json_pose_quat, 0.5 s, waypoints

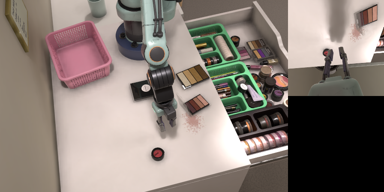R 367 132 81, -3 4 -100, -56 83 5, 19. Camera 791 193 799, -57 -15 -81, -15 99 -8
{"arm": {"position": [0.367, 0.132, 0.081], "rotation": [0.008, 0.293, -0.956, -0.025], "gripper": 0.019}}

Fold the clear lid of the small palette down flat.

{"arm": {"position": [0.285, 0.160, 0.105], "rotation": [0.024, 0.345, -0.936, -0.067], "gripper": 0.027}}
